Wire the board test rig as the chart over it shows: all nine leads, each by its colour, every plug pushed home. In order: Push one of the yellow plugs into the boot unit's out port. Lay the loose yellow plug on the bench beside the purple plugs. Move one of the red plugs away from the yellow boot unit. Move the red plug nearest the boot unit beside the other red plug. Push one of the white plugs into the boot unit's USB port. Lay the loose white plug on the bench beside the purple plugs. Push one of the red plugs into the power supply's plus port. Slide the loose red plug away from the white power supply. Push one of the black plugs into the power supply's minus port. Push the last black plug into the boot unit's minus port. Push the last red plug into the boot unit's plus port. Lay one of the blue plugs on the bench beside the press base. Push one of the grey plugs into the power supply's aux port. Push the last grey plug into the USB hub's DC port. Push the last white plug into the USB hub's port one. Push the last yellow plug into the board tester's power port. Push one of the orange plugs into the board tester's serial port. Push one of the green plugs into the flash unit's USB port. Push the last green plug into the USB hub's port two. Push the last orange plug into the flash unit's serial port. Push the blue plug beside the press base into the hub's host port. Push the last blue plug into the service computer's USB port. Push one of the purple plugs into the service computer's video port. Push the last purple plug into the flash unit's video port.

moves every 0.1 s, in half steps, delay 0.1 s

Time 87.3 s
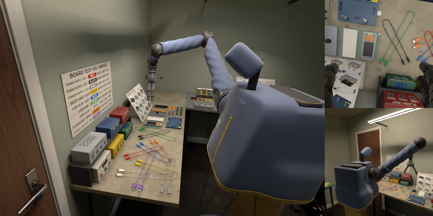C523 R485607575501600499493500400153t500408677i515590678m485590678e588498606

R503496497
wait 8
Rt500501500i500499500m500499500
R500494498t500509500i500491500m500491500e501494496
R500490498t500512500i500488500m500488500e503486488
Rt500511499i500489499m500489499e501492494
Rt500508499i500490499m500490499
Rt500507500i500489500m500489500
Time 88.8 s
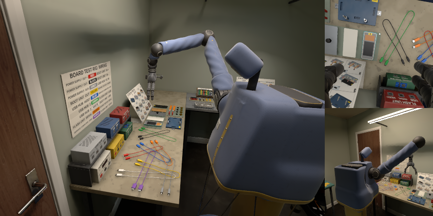C523 R485606575500600500493500400136t500420677i515578678m485578678e589496604

Rt500506500i500488500m500488500
Rt500506500i500488500m500488500
R503496497t500507500i500488500m500488500
R505494495t500508500i500488500m500488500
R506492493t500508500i500488500m500488500
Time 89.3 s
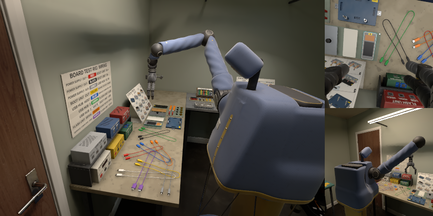C523 R485607575501600499493499400108t500430677i515561678m485561678e589496604

Rt500509500i500488498m500488498
Rt500509500i500488492m500488492
Rt500510500i500488487m500488487
Rt500510500i500488485m500488485
Rt500510497i500489490m500489490
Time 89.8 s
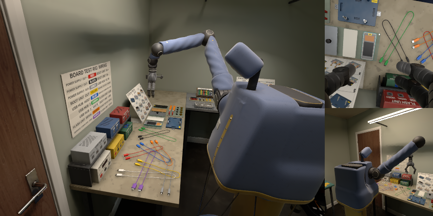C523 R485606575501600499493500400074t500444677i515540670m485540670e589496604

Rt500512490i500490495m500490495 B497500500
Rt500512485i500491498m500491498 B485501500
Rt500512485 B470502500
Rt500510491i500495500m500495500 B459503500
Rt500508496i500495500m500495500 B454503500
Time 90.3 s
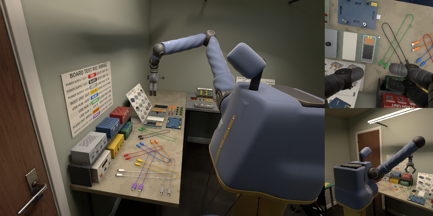C523 R491607574501600499493499400040t500463662i515525660m485525660e597496604

Rt500506499i500495500m500495500 B457502500
Rt500505500 B468502500
Rt500507501 B484501500
hold
Rt500505500
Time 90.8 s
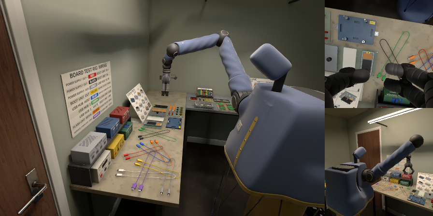C523 R512605571500600500494500400024t500474658i515520660m485520660e614496601

Rt500500499i500499500m500499500
Rt500501499i500501500m500501500
Rt500501500i500501500m500501500
R505496497
hold
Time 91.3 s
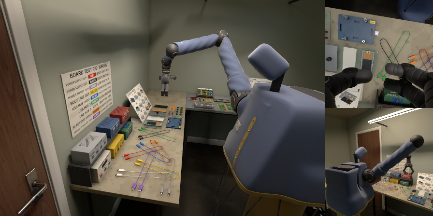C523 R511606572500600499493500400020t500478658i515520660m485520660e615496601

hold
hold
R534500486500502500500e529486493
R570502474500504500500e559486496
R593500466501508502500e575510515
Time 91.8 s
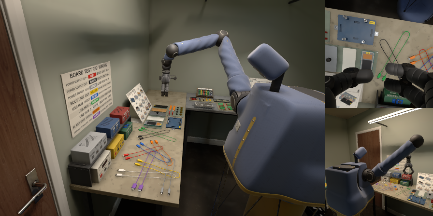C523 R513607571501600499493499400019t500479658i515520660m485520660e617494600

R601506466501510502500
R593508468500508500500e571518514
R575506473500506498500e559488488
R542502482e535482484
Re512494495
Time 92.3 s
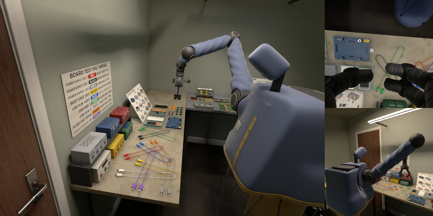C523 R538609563499600501485500401019t500479658i515520660m485520660e638495602

hold
R502498500
hold
hold
R503496495
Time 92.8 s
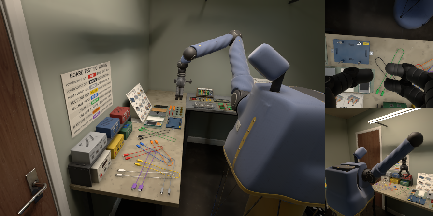C523 R539609562500600500485500401019t500479658i515520660m485520660e639493600

hold
hold
R502496499
hold
hold
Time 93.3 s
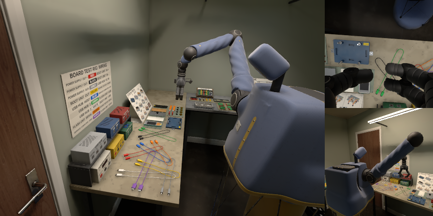C523 R540609562500600500485500401019t500479658i515520660m485520660e639493600

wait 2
R502498499498502500500
R504500501498502501500
R504500501498502501500
R506500501498504501500
R505500503498504501500
